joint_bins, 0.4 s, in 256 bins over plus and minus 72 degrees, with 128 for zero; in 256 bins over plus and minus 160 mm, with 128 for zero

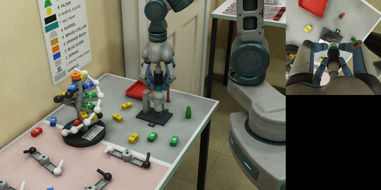R joints 85 -59 -1 126 0 55 -146, 335 -288 148, 0 0 -100, -51 86 0, 47, tips 0 -33 157, 33 0 157, 0 33 157, -34 0 157. Torso joints 549. Base. Camera 563 723 727, -14 -84 -52, -98 19 -3

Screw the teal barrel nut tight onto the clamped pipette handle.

130 125 129 126 128 129 87 76 128 128 128 128 128 128 128 128 128 128 128 128 128 128 128 128
